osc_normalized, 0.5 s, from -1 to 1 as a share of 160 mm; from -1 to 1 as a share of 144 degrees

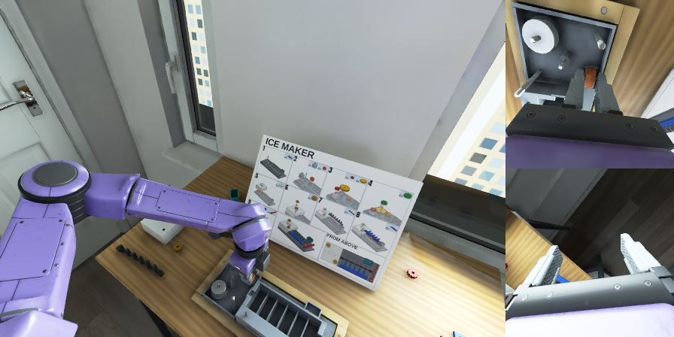R 310 -545 234, 23 -29 -93, -78 -62 0, 94. L 424 143 37, 0 0 -100, 97 -22 0, 21. Base. Camera 130 29 642, 73 27 -63, 34 -94 0

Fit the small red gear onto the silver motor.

[0.367, 0.404, -0.005, 0.000, 0.000, 0.091, -1.00, 0.017, 0.302, 0.403, 0.015, -0.011, -0.018, 0.56, 0.000, 0.000, 0.000]
